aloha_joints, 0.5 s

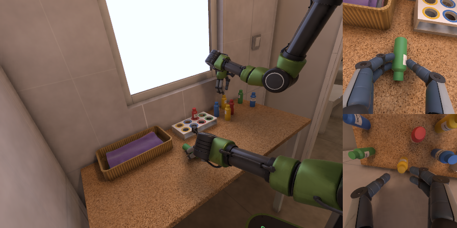R joints 21 12 94 -48 -97 -106, 480 -481 133, -4 -13 -99, 26 95 -14, 41, tips 0 -30 146, 12 29 147, -12 28 147. L joints -17 -14 96 56 -57 46, 468 12 25, 65 -27 -71, -39 -92 0, 24, tips 0 21 144, 12 -19 145, -12 -22 147. Torso joints 700. Base. Camera 189 519 517, 52 -72 -45, -84 -53 -13
[-0.296, -0.239, 1.672, 0.976, -0.998, 0.797, 0.19, 0.000, 0.021, 0.144, 0.012, -0.019, 0.145, -0.012, -0.022, 0.147, 0.365, 0.212, 1.649, -0.841, -1.695, -1.849, 0.33, 0.000, -0.030, 0.146, 0.012, 0.029, 0.147, -0.012, 0.028, 0.147, 0.700, 0.000, 0.000, 0.000]

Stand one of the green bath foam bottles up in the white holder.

[-0.290, -0.248, 1.718, 0.958, -1.024, 0.830, 0.07, 0.000, 0.013, 0.142, 0.012, -0.014, 0.144, -0.012, -0.012, 0.144, 0.365, 0.212, 1.650, -0.841, -1.695, -1.850, 0.33, 0.000, -0.029, 0.146, 0.012, 0.029, 0.147, -0.012, 0.029, 0.147, 0.700, 0.000, 0.000, 0.000]
